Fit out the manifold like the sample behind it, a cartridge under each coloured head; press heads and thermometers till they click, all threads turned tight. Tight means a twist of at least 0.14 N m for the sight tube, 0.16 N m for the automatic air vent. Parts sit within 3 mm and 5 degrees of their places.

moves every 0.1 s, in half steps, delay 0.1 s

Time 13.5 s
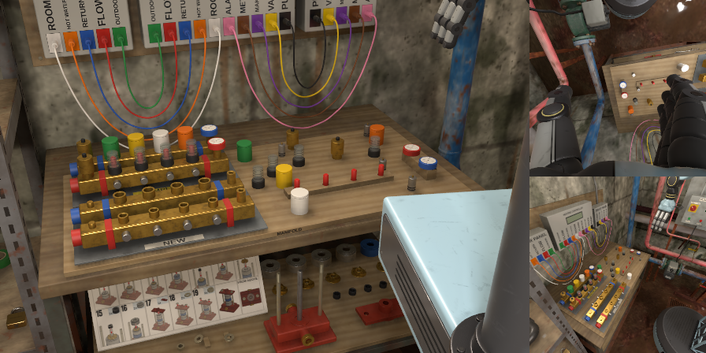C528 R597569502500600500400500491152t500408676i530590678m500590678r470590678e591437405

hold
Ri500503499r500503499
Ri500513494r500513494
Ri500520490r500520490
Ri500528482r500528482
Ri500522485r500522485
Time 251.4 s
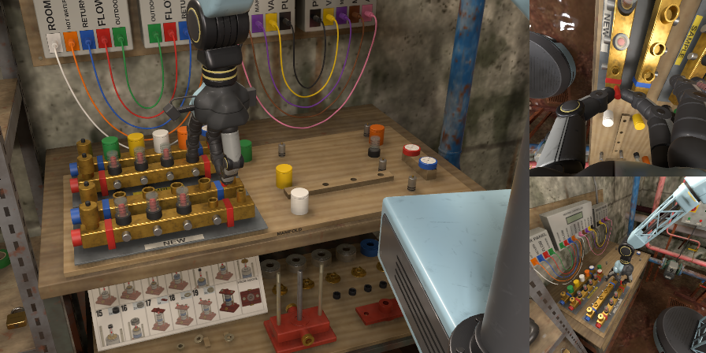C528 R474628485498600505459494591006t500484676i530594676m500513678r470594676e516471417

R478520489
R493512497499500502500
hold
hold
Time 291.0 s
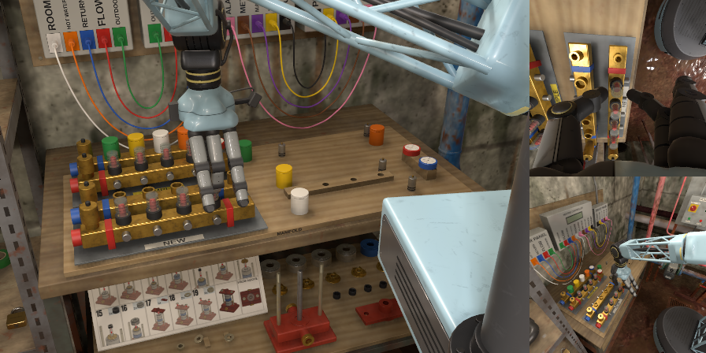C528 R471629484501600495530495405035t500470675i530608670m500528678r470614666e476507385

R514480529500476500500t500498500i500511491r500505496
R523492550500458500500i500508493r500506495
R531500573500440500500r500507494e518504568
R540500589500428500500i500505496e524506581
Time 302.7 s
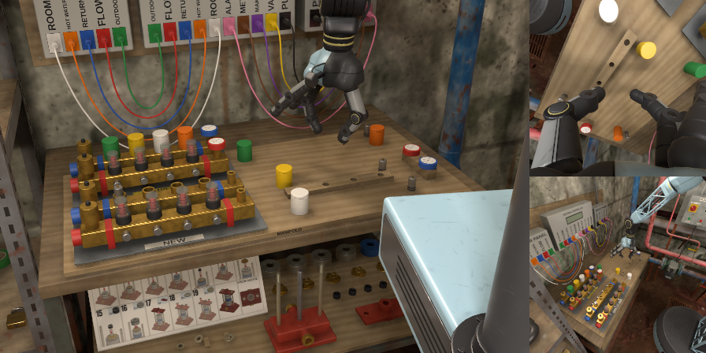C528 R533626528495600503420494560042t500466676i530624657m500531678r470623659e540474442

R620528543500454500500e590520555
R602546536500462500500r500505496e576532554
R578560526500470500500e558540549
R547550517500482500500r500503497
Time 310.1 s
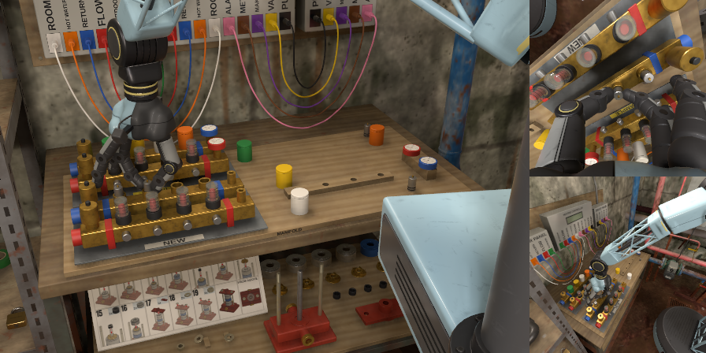C528 R438637493494600502405494531011t500482675i530595676m500517677r470595676e498494421

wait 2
Rt500504499m500493498
R500498500t500499500m500499500
Rm500501500
R502498501
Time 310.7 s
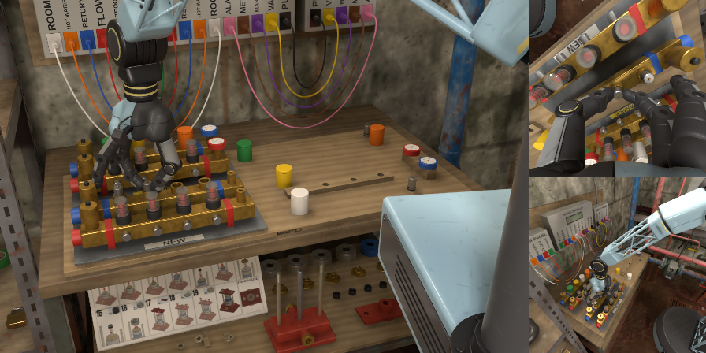C528 R438637493494600502405494531013t500482675i530595676m500518678r470595676e498495421

R502498501t500499500m500501500
R500494500
R500486500t500494500i500502499m500505500r500502499
R502478501t500490500i500515492m500509500r500515492
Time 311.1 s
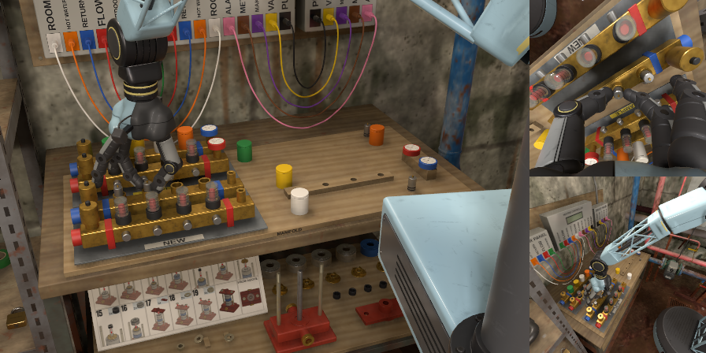C528 R438636493494600502405494531016t500480676i530595676m500519678r470595676e498494421

R508472501t500488500i500520488m500512500r500517491
R516472502t500490500i500520487m500508500r500516490e508480490
R540480507500502500500i500516489r500515489
R567492511i500511492m500502500r500513490
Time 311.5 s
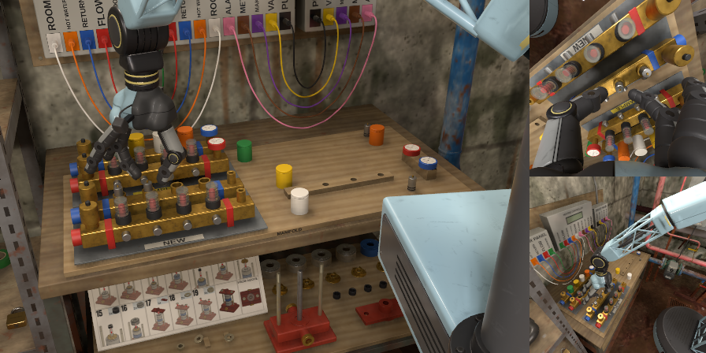C528 R440631493494600502405494531037t500469676i530613666m500530678r470611668e500490420

R598500518i500507494r500510492
R619500519498502499500
R629500521r500502498e557460525
R633500523500502500500e557462525
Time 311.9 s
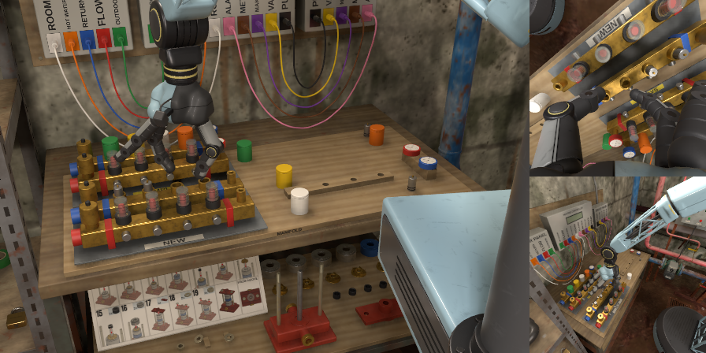C528 R460630497494600502406494533042t500466676i530622660m500532678r470623658e509482423

R635500523i500503497
R635498523499504497500i500503497
R635500523i500503497
R633500523i500503497
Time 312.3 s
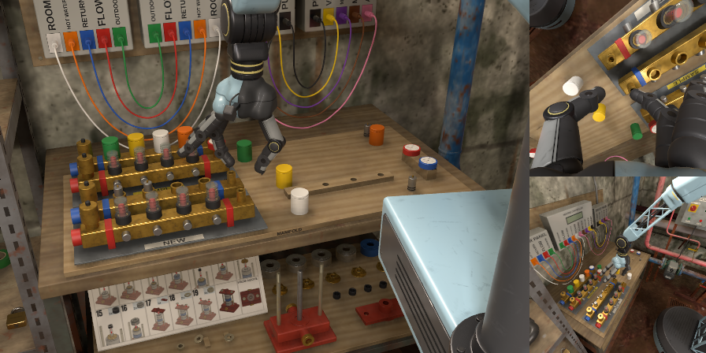C528 R485630501494600502406494534042t500466676i530619662m500532678r470624657e523474430

R633500523500502500500i500506494e568480529
R634498525e567484527
R633500523498502499500e568486529
R635500523498504499500e573488529
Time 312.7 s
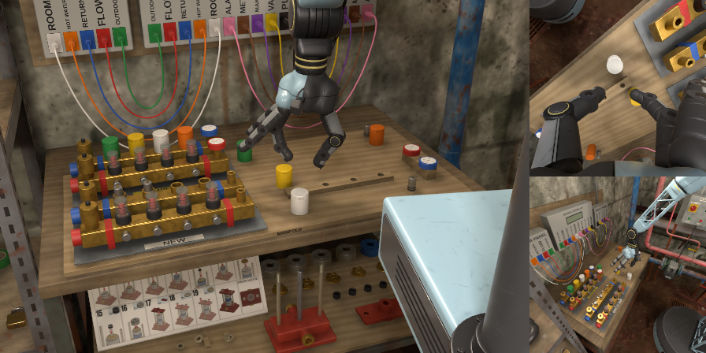C528 R514630506494600502407494535042t500466676i530618663m500532678r470624657e538470436

R635500523e573490527
R633500523e573494527
R631502522501502498500e571496526
R625506522e570502525
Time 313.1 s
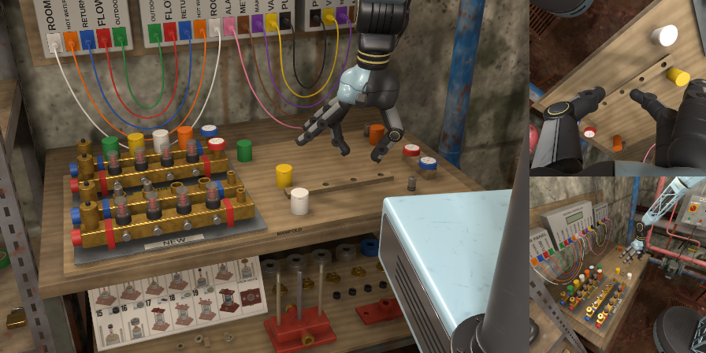C528 R547630512494600502407494537042t500466676i530619662m500532678r470624657e555468443

R605524518500502500500e559516530
R580540515
R548540508
R524526505
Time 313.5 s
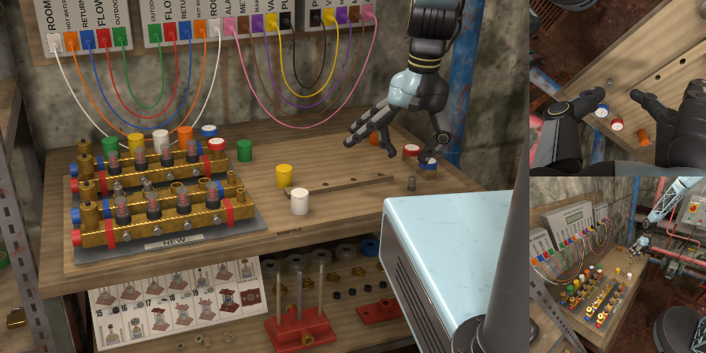C528 R571635516494600502408494538042t500466676i530619662m500532678r470624657e569471450

R507512498
hold
hold
hold
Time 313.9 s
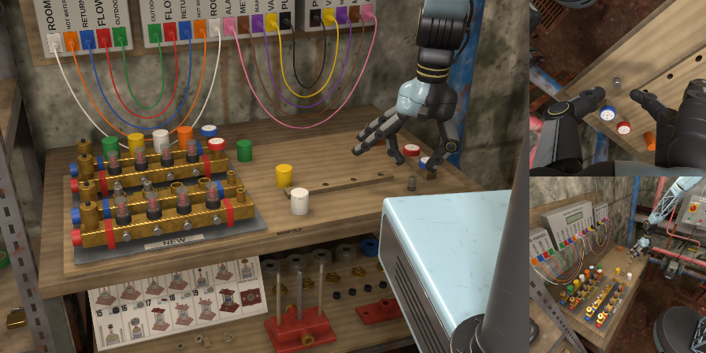C528 R574639517494600502408494538042t500466676i530619662m500532678r470624657e571473452

hold
R499508502t500501500m500498500
R499518502t500505500m500495500
R499528502501502498500
R500534500m500495500
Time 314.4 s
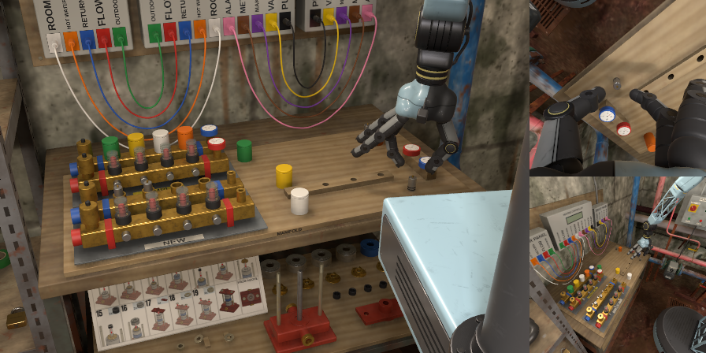C528 R573641517495600502408494538039t500467676i530619662m500530678r470624657e571474453

R498534499500500500500t500504500m500495500
R500528500t500504500m500495500
R502520501t500504500m500495500
R500512500t500504500m500495500
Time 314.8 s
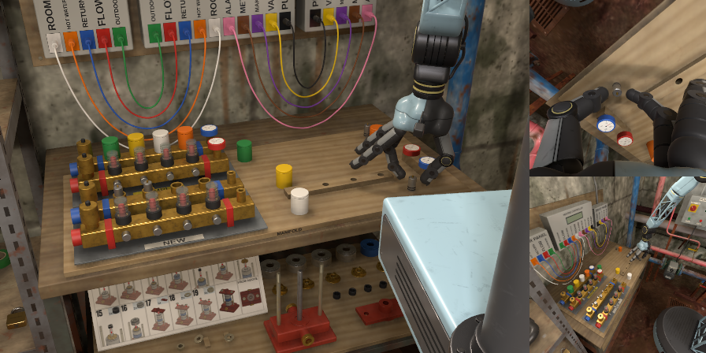C528 R573648517495600502408495539028t500473676i530619662m500524678r470624657e570479457

Rt500504500m500495500
Rt500504500m500495500
Rt500504500m500495500
Rt500504500m500495500
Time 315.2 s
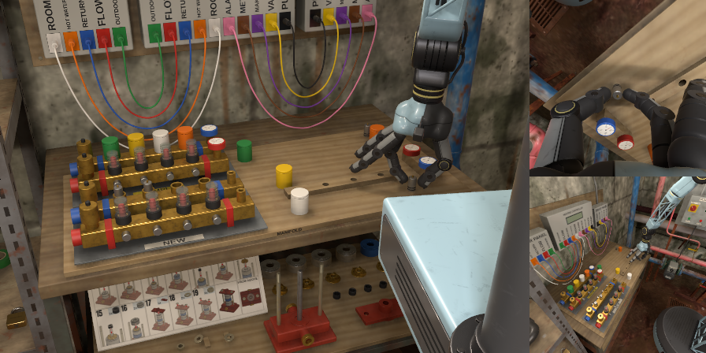C528 R573649517495600502408495539018t500477676i530619662m500518678r470624657e571480458

Rt500504500m500495500
Rt500501500m500497499
Rt500504498i500503497m500491496r500496504
Rt500508497i500499501m500486494r500493506
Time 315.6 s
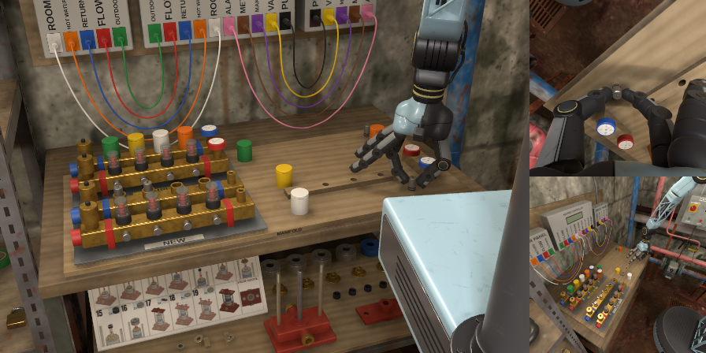C528 R573649517495600502408495539014t500479676i530619662m500516679r470624657e571480458

Ri500495504m500486494r500493506
Rt500510496i500494504m500486494r500492506
R500498500i500494505r500492506
R494492498i500494504r500492506
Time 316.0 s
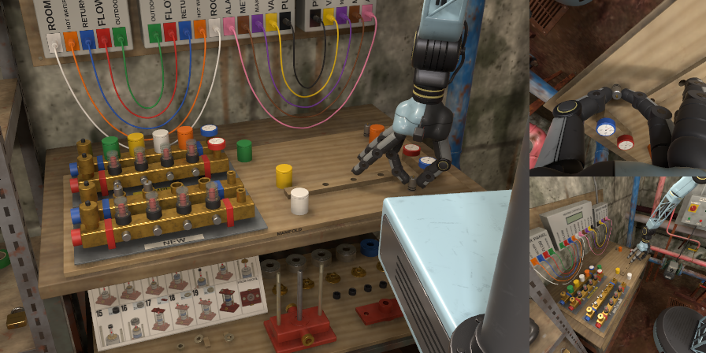C528 R573649517495600502408495539011t500480675i530612667m500515678r470616664e571480458

R484480496t500509497i500492505r500492505
R459454495r500492505
R431428490i500495503r500492505
R401416484i500496502r500492504e428450437
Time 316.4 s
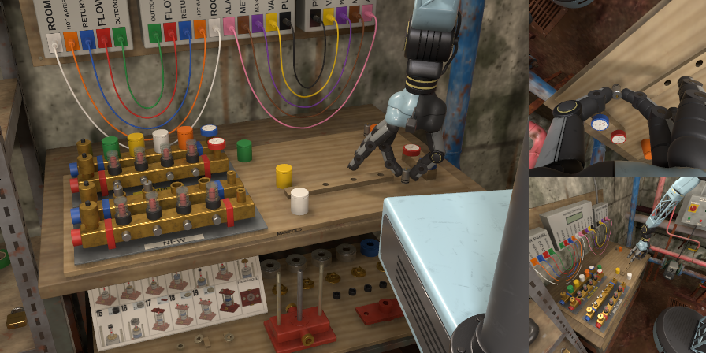C528 R567642516495600502408494539011t500480675i530605672m500515678r470606671e568476454

R379422480e416456435
R368446480i500496502r500496502
R365472481i500496502r500495502
R366490479
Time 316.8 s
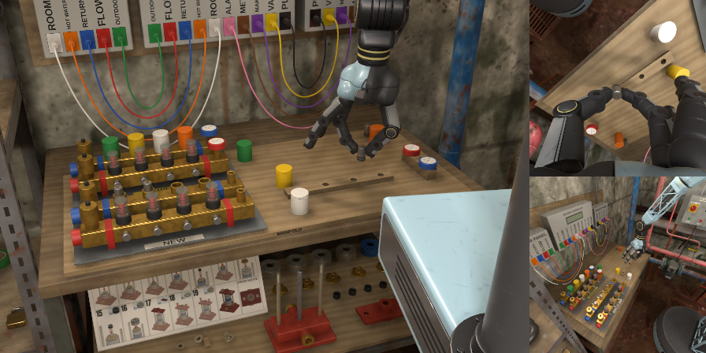C528 R541628512495600502408495539011t500480675i530601674m500515678r470599675e552467441

R364496480e422512469
R363500478e422518469
R364500479i500498501e427520471
R366500479e432522471
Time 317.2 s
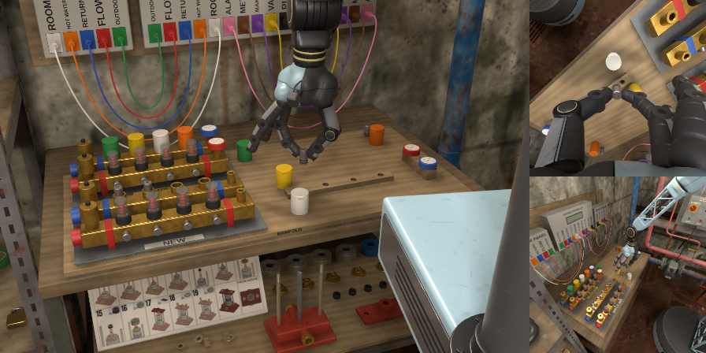C528 R511628507496600502408495539011t500480675i530598675m500515678r470595676e535469434

R366498479e432526471
R364500479e432530471
R366500479e436532472
R371500479e439536476
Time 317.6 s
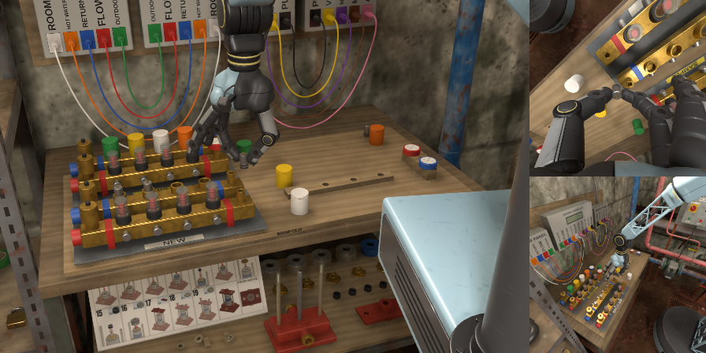C528 R481627502496600502408495539011t500480675i530597676m500515678r470595676e520475427

R374500480e442538477
R393504483e452536481
R419510487e461534489
R451516493
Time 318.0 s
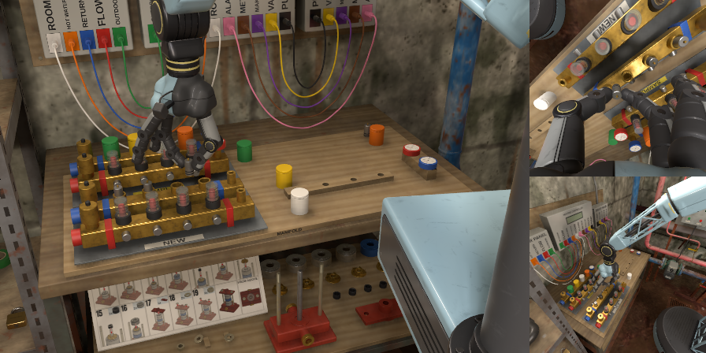C528 R456628498496600502408496539011t500480675i530597676m500515678r470595676e507484422

R477520497
R494514500
hold
hold
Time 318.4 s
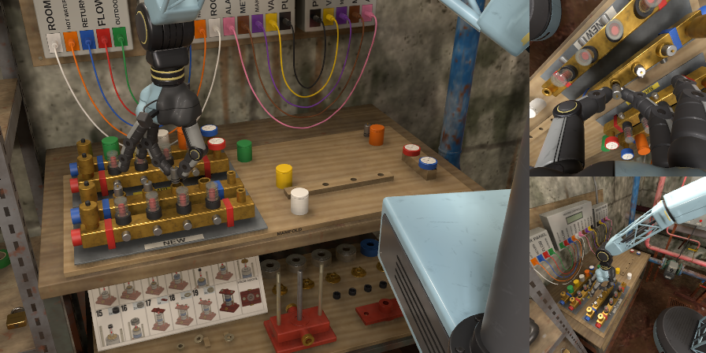C528 R451632498496600502408495539011t500480675i530597676m500515678r470595676e503488422

hold
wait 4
R502500501
R502502501
R502506501
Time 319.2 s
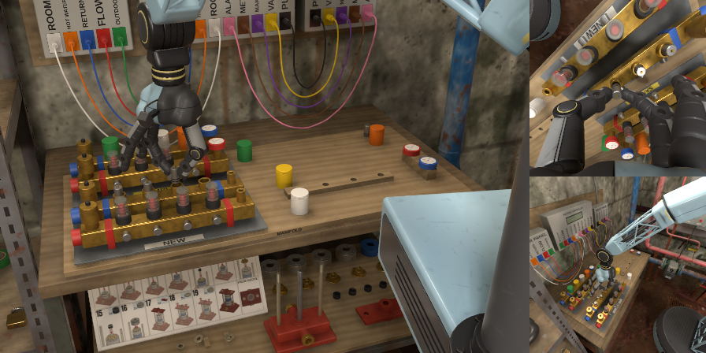C528 R451632498495600502408495539011t500480675i530597676m500515678r470595676e503488422

R502508501
R500508500
R501508498
R500508500
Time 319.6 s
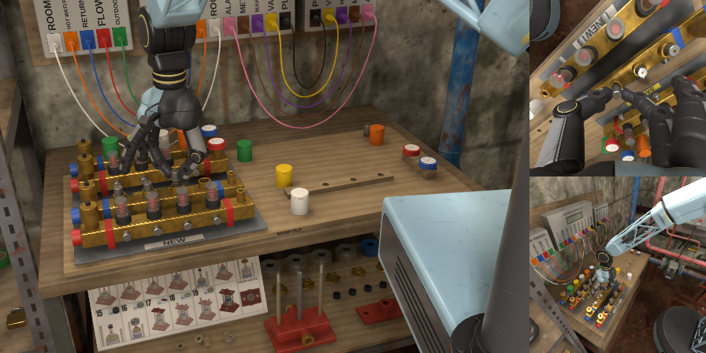C528 R451633498495600502408495539011t500480675i530597676m500515678r470595676e503489422

R502510501
R502510501
R502508501
R500508500
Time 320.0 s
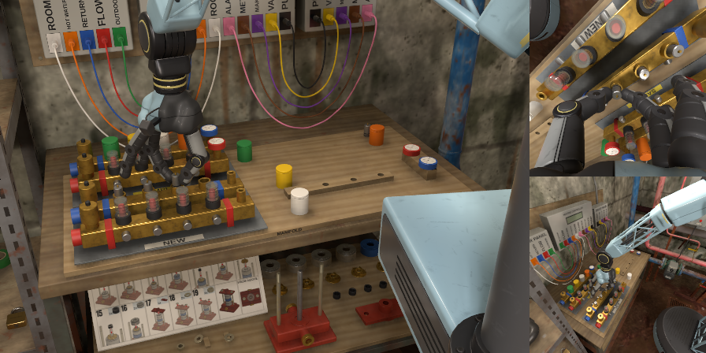C528 R451636498495600502408495539011t500480675i530597676m500515678r470595676e502490423

R500508500
R500506500
R502502501
hold
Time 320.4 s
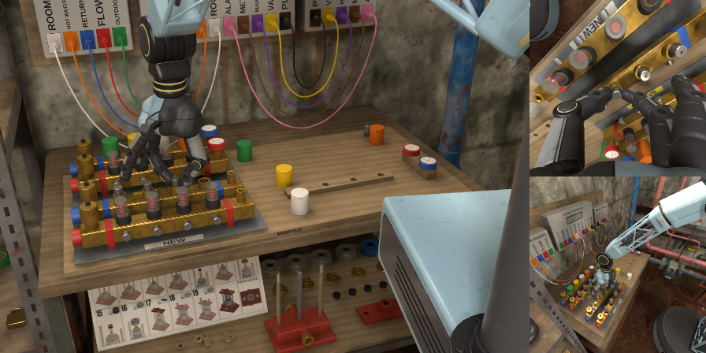C528 R451637498495600502408495539011t500480675i530597676m500515678r470595676e502491424

hold
R501500498
Rt500505499m500493498
R500498500t500499500m500499500
Rm500501500
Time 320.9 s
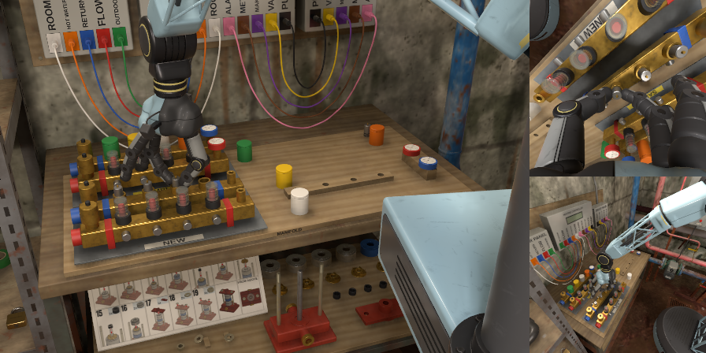C528 R451637498495600502408495539012t500480675i530597676m500515678r470595676e502491424

hold
Rt500499499m500501499
R500498500t500499500
R500492500t500495500i500502499m500505500r500502499
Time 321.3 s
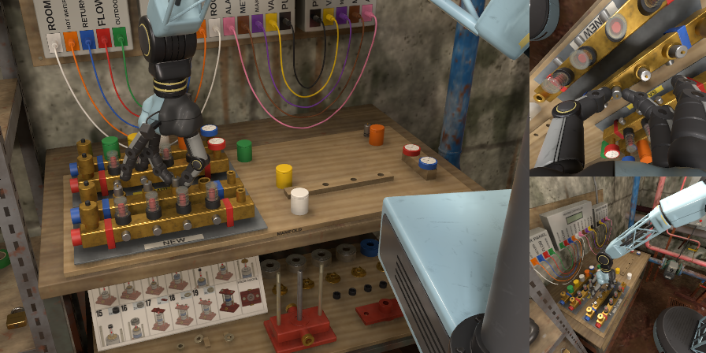C528 R451637498495600502408495539015t500478675i530597676m500517678r470595676e502491424

R502482501t500491500i500514492m500510500r500515492
R504474500500502500500t500488500i500520487m500513500r500517491
R509470499500506500500t500487500i500520487m500513500r500516490
R526476500500518500500t500487500i500515489m500513500r500515489
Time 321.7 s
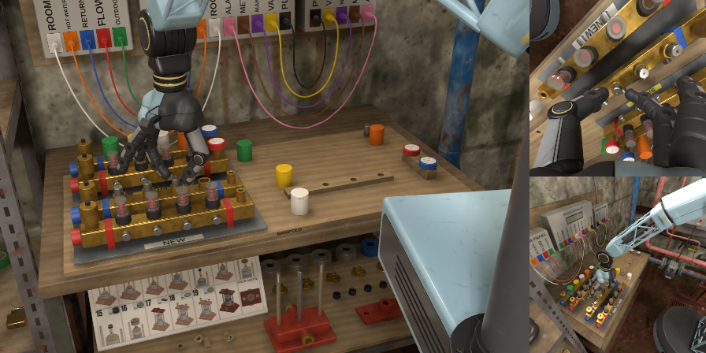C528 R451634498495600502408495539031t500471675i530608670m500525678r470606670e503489423

R552486499499536502500t500488500i500509493m500512500r500513490
R581498498499556502500t500492500i500504496r500509493e509474482
R608500500500576500500t500496500i500504496r500505496
R623500499499588497500t500499500r500503498
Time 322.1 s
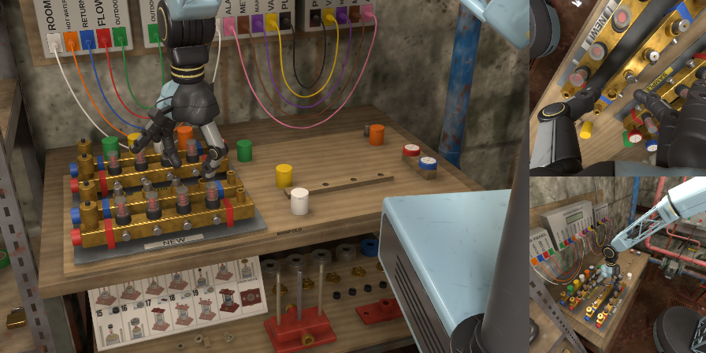C528 R462630498495600503422494562058t500458676i530621660m500539678r470622659e505483420

R631498500498594499500
R634500499500594500500
R630500498501592498500e503486488
R615508498499582497500e495500496
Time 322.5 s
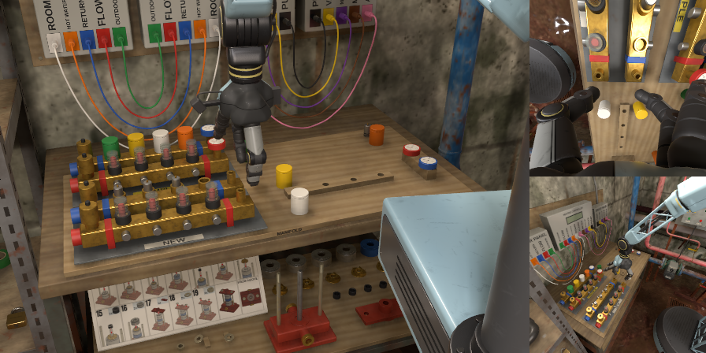C528 R490630498498600505481494598061t500457675i530621661m500541678r470625657e509477417

R592524500498566499500e494514509
R564532502499544497500e494520515
R534528501501524498500e492518514
R513518499501510498500
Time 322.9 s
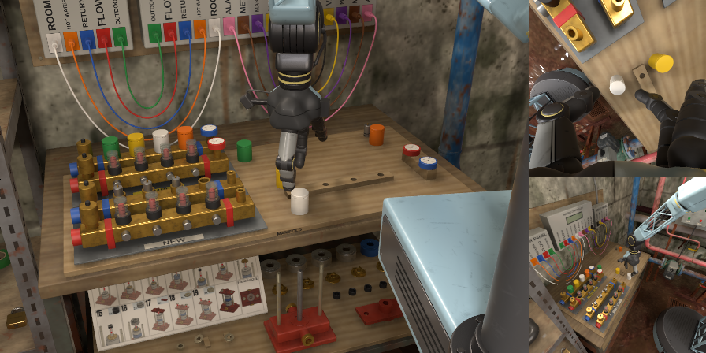C528 R511635498501600505531495595061t500457675i530621661m500541678r470625657e509478418

R504510500
hold
hold
hold
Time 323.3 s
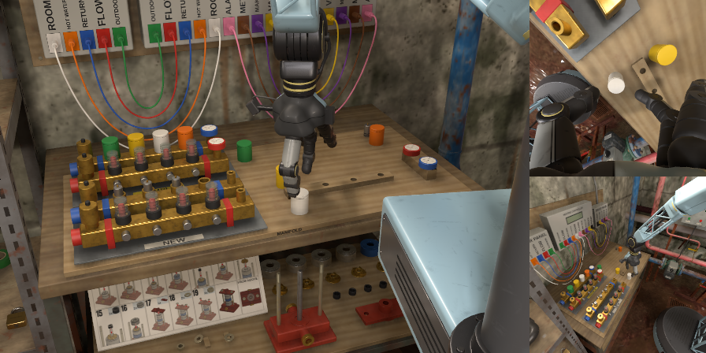C528 R513637498502600505536495593061t500457675i530621661m500541678r470625657e508480419

hold
R501508498t500501500i500504496m500498500
R501516498499498502500t500505500m500495500
R500528500
R499534502m500495500
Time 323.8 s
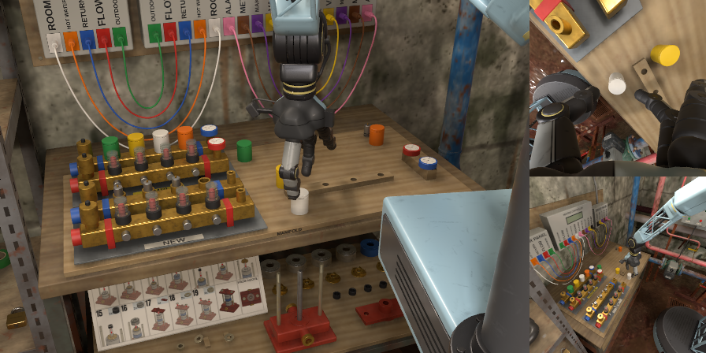C528 R513639497502600505535495594058t500457676i530620661m500539678r470625657e508481420

R498534499t500505500m500495500
R501528498m500495500
R503518499t500505500m500495500
R500512500t500505500m500495500
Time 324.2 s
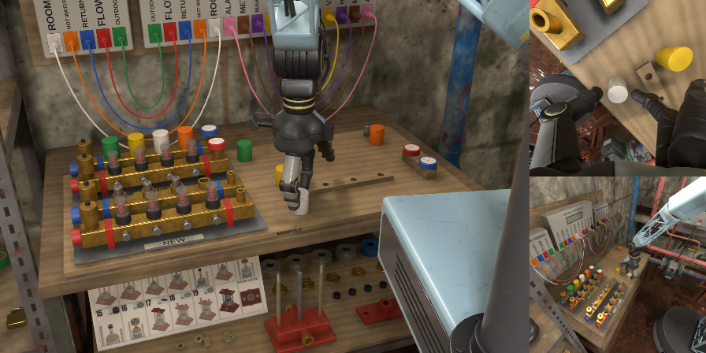C528 R513646498502600505535495594047t500463676i530620661m500533678r470625657e507485424

Rm500495500
Rt500504500m500495500
Rt500504500m500495500
Rt500504500m500495500
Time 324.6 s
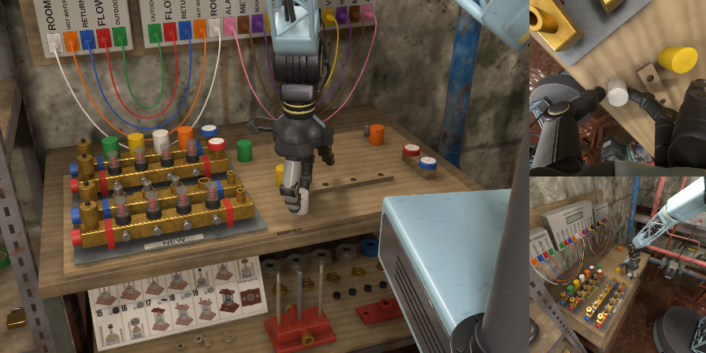C528 R512648498501600505535495594037t500467676i530620661m500528678r470625657e507486425

Rt500504500m500495500
Rt500506499i500504496m500490497r500499501
Rt500519493i500501499m500471487r500496503
Rt500531486i500497502m500455474r500493506
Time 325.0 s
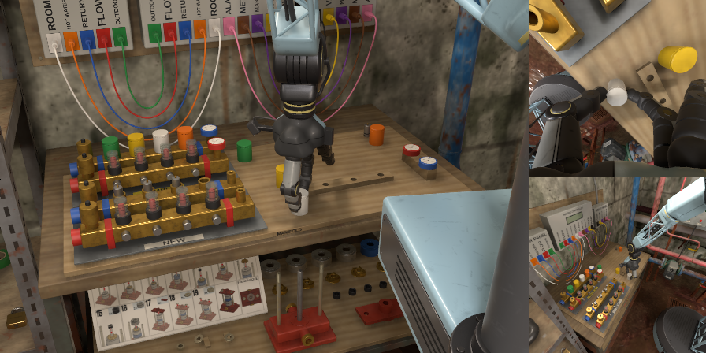C528 R512647498501600505535495594032t500470676i530620661m500525678r470625657e507486425

Rt500534484i500494504m500452471r500492506
Rt500534485i500494504m500452472r500492506
Ri500497502r500492506
R500494500i500499500m500451472r500492505
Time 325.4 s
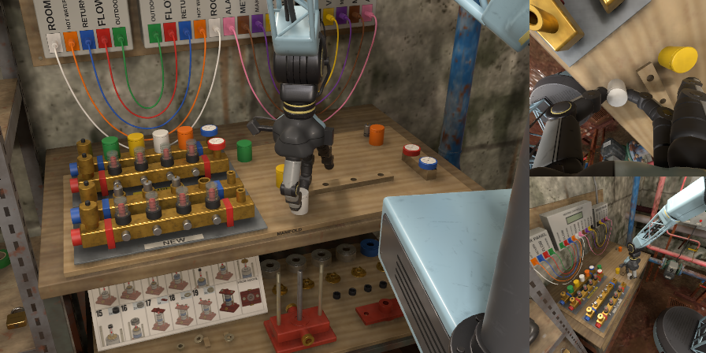C528 R512648498501600505535495594028t500472675i530609669m500523677r470616664e507486425

R498484499r500492505
R487460499500502500500r500492505
R472438500500504500500i500504497r500492505e487476456
R444422499500506500500r500492505e477476439
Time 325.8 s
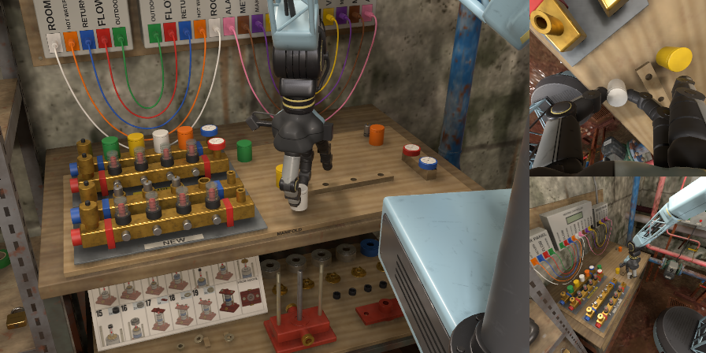C528 R511643498501600505535495593028t500472675i530603673m500523677r470607670e507483423

R418418500500508500500r500493504e471482432
R397426500500510500500e463496436
R382444499500510500500
R375470500501510498500
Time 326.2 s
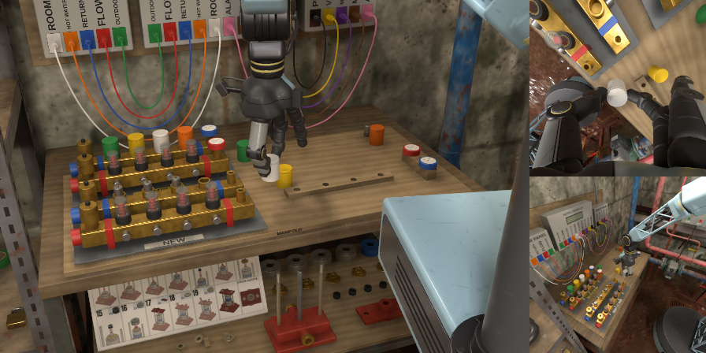C528 R495626497501600505541495591028t500472675i530602674m500523677r470598675e502479409

R374490502500512500500
R379498501500512500500e452552481
R388500501500510500500e457552483
R408502498499508502500e468544489
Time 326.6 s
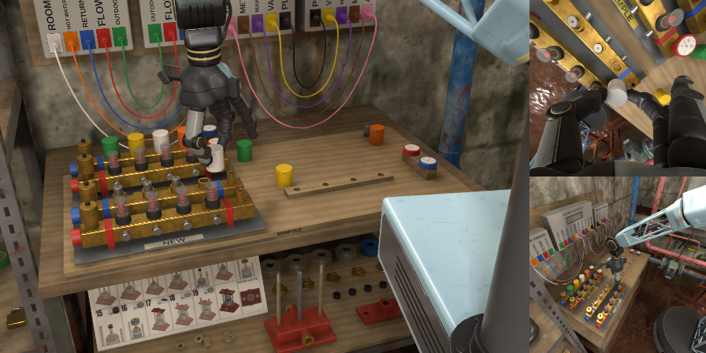C528 R468622498503600505549495587028t500472675i530602674m500523677r470598675e491488402

R432502499499506502500e480532496
R461506502501504503500
R483512500
R496510500
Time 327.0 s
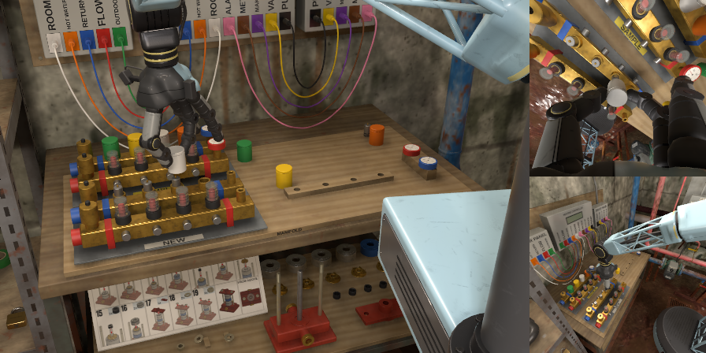C528 R452623497503600504553495585028t500472675i530602674m500523677r470598675e486496401

hold
hold
hold
R502500501
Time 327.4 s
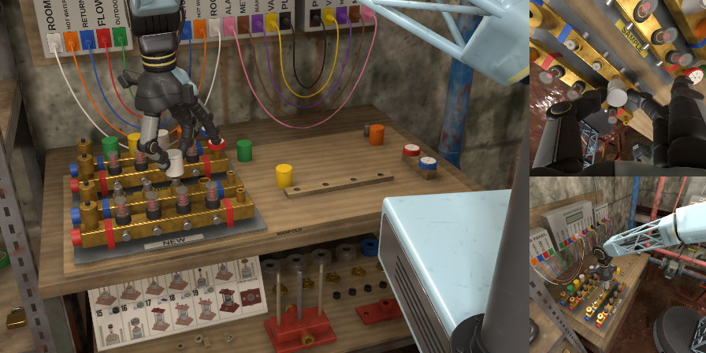C528 R451625497502600505553495585028t500472675i530602674m500523677r470598675e486497401

R501504503
R499508502
R499510502
R500510500
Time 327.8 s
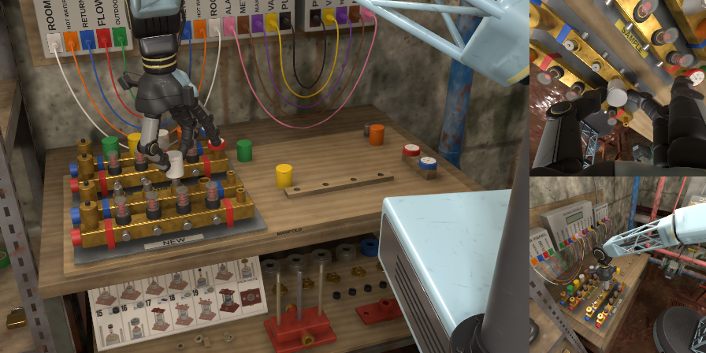C528 R451626497502600504553495585028t500472675i530602674m500523677r470598675e485497401

R502510501
R502510501
R500510500
R501510498
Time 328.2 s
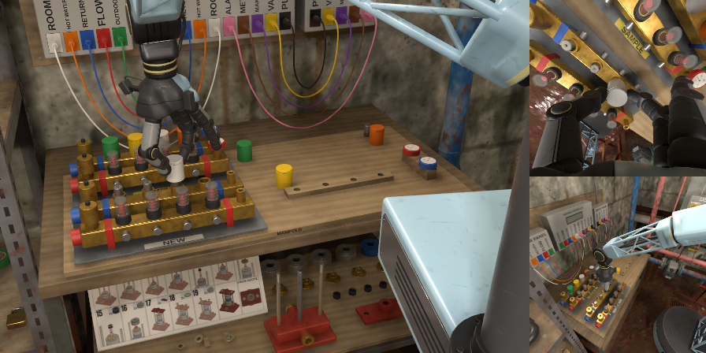C528 R451628498502600504553495585028t500472675i530602674m500523677r470598675e485499402

R500510500
R502510501
R502510501
R500510500
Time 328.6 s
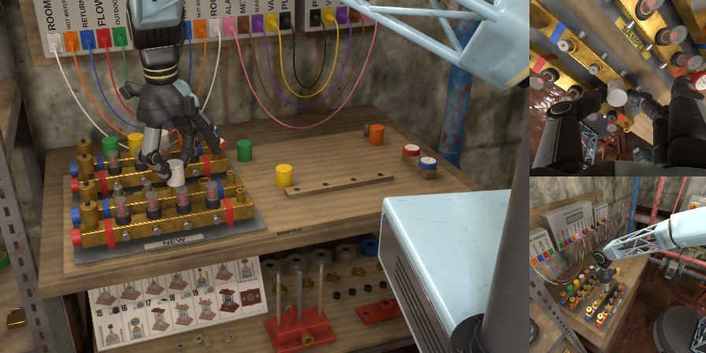C528 R451631498502600504553495585028t500472675i530602674m500523677r470598675e485500403

R500510500
R500510500
R501508498
R501510498
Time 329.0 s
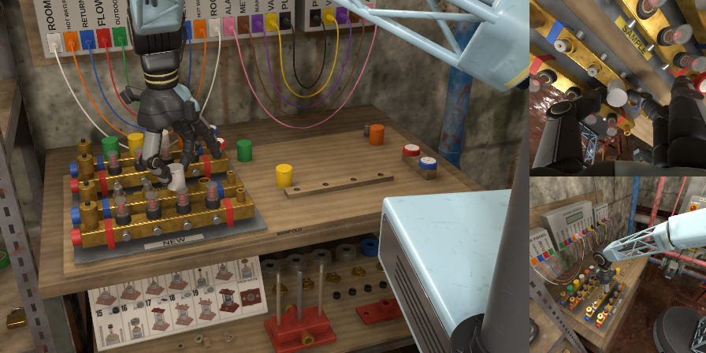C528 R451633498502600504553495585028t500472675i530602674m500523677r470598675e484501403

R500514500
R500516500
R500514500
R501516498
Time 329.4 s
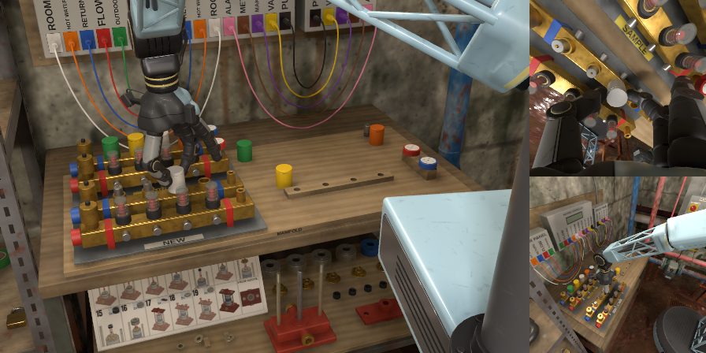C528 R451634498502600504553495585028t500472675i530602674m500523677r470598675e484502404

R501520498
R501524498
R500526500
R500522500
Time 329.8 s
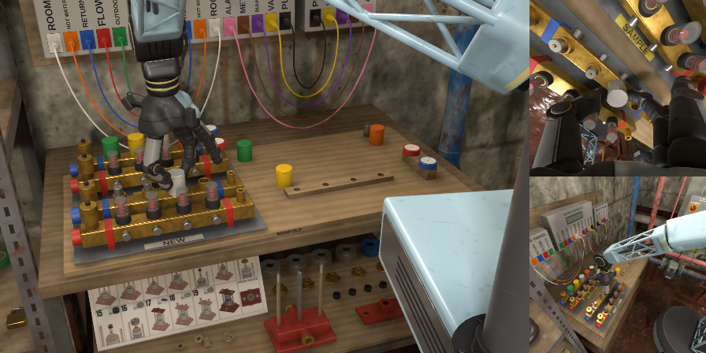C528 R451636498502600505553495585027t500473674i530602674m500523677r470598675e484503404

hold
hold
R500510500e491512494
R500500500e494506493
R500496500e498500495
